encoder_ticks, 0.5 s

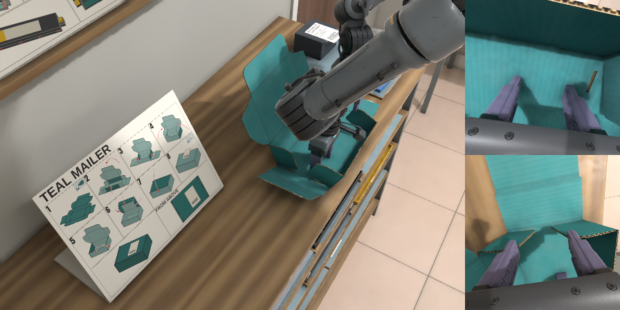R joints 38 37 -81 98 -66 -43 46, 317 -158 946, 1 0 -100, -100 -2 -1, 70. L joints 37 12 -93 72 -55 -43 139, 293 20 865, 0 0 -100, -2 100 0, 60. Torso joints 700. Base. Camera -25 941 1872, 38 -58 -72, -84 -55 -1
2475,2467,1122,3158,1297,1557,2577,70,2470,2185,990,2871,1427,1560,3625,60,700,0,0,2048

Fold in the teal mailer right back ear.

2468,2462,1116,3139,1315,1561,2559,46,2468,2184,985,2861,1441,1566,3614,60,699,0,0,2048
